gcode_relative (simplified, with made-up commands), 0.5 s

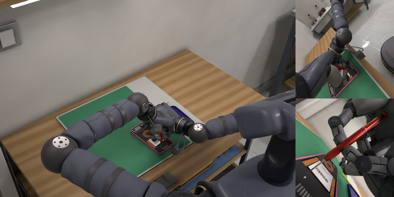R 608 68 836, 73 24 -64, 46 51 72, 0, tips 35 65 102, 20 42 63, 5 40 64, -10 38 59, -22 37 55. L 473 76 857, 1 6 -100, -12 99 6, 0, tips 18 -34 107, 21 -53 108, 6 -45 62, -10 -43 56, -22 -42 51. Base. Camera -283 470 1796, 69 -31 -66, -39 -92 2

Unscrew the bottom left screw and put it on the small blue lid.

T2 G91 G1 X-1.9 Y-1.4 Z-0.2 A0.1 B0.1 C-33.5 S0.0
